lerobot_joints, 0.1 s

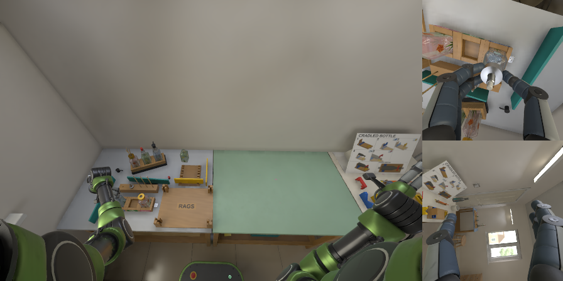R joints 53 -1 141 1 -88 0, 393 -623 581, 61 -79 4, -2 3 100, 126, tips 0 -75 146, 12 74 147, -12 74 147. L joints 38 20 64 -32 -70 -111, 469 576 139, 2 -10 -99, -17 98 -10, 27, tips 0 23 145, 12 -22 146, -12 -21 146. Torso joints 798. Base. Camera 112 3 1042, 66 2 -75, 3 -100 0
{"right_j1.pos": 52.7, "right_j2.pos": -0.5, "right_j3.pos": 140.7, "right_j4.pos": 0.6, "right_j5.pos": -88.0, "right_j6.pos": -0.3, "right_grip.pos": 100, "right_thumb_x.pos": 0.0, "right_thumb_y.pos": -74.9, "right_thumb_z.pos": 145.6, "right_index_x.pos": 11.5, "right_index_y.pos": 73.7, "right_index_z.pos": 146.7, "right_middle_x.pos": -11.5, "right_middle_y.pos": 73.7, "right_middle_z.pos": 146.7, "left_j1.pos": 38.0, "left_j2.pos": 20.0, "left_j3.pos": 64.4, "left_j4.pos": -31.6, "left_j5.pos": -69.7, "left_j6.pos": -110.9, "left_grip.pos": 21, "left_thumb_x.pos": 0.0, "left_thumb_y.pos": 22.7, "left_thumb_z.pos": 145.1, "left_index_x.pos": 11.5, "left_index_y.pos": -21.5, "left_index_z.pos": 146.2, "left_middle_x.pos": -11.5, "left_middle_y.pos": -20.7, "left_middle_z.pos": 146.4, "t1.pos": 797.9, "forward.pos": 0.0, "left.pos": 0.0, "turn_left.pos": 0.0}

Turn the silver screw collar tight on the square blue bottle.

{"right_j1.pos": 52.7, "right_j2.pos": -0.5, "right_j3.pos": 140.7, "right_j4.pos": 0.6, "right_j5.pos": -88.0, "right_j6.pos": -0.3, "right_grip.pos": 100, "right_thumb_x.pos": 0.0, "right_thumb_y.pos": -74.8, "right_thumb_z.pos": 145.6, "right_index_x.pos": 11.5, "right_index_y.pos": 73.6, "right_index_z.pos": 146.8, "right_middle_x.pos": -11.5, "right_middle_y.pos": 73.6, "right_middle_z.pos": 146.8, "left_j1.pos": 37.9, "left_j2.pos": 20.1, "left_j3.pos": 64.4, "left_j4.pos": -31.6, "left_j5.pos": -69.8, "left_j6.pos": -110.9, "left_grip.pos": 24, "left_thumb_x.pos": 0.0, "left_thumb_y.pos": 25.2, "left_thumb_z.pos": 145.3, "left_index_x.pos": 11.5, "left_index_y.pos": -23.8, "left_index_z.pos": 146.4, "left_middle_x.pos": -11.5, "left_middle_y.pos": -23.0, "left_middle_z.pos": 146.6, "t1.pos": 797.9, "forward.pos": 0.0, "left.pos": 0.0, "turn_left.pos": 0.0}
